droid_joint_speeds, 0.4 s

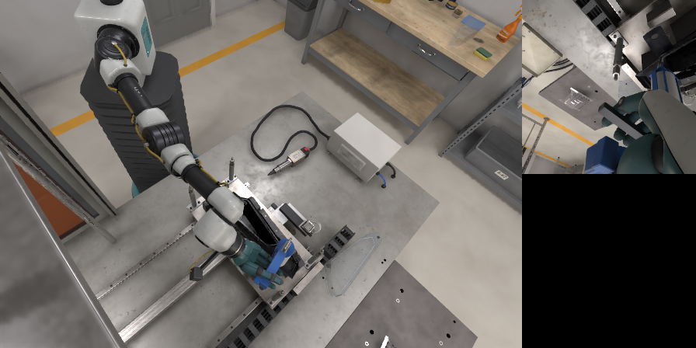R joints 69 55 30 38 -60 168, 517 -827 426, 84 -54 -7, 4 20 -98, 50, tips 7 13 126, 25 84 126, 4 73 119, -13 76 124, -26 86 108. Torso joints 465. Base. Camera 394 -947 1182, 11 50 -86, 99 -2 11

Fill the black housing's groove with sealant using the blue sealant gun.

[0.00, 0.00, 0.00, 0.00, 0.00, 0.00, 0.71, 0.005, 0.002, 0.001, 0.004, -0.035, -0.005, 0.002, -0.026, -0.013, 0.000, 0.000, 0.000, 0.000, 0.000, 0.000, 0.000, 0.000, 0.000, 0.000]
